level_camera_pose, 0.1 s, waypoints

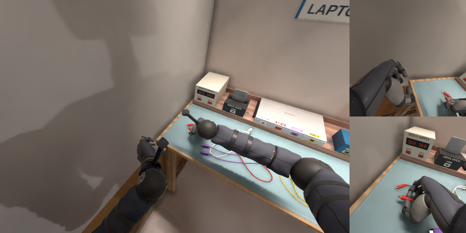R 91 558 480, -37 90 23, 54 0 84, 0, tips 18 34 107, 19 55 108, 6 44 66, -10 40 58, -21 40 53. L -67 469 341, 39 58 72, 87 3 -50, 16, tips 17 -26 106, 17 -69 108, 6 -44 74, -10 -40 66, -21 -39 60. Base. Camera 1403, 0 69 72, 100 0 0
R523640370463590523554500584000t500500500i500500500m500500500r500500500l500500500 L483617335539558572587503450016t500500500i500500500m500500500r500500500l500500500 B500500500

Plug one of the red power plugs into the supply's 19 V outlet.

R523635370463590523553500585000t500504498i501496498m500501498r499501499l500501499 L483617335540558571586503449017i500499500m500500499
